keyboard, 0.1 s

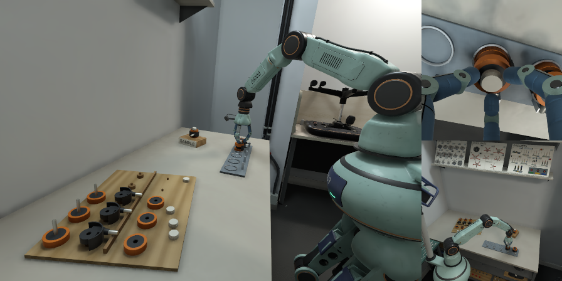R 193 316 1115, 0 100 0, 48 0 88, 30, tips 0 -24 146, 20 11 146, -20 11 146. Base. Camera 391, 2 29 96, 100 -9 0

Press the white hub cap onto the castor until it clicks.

> r4 z3
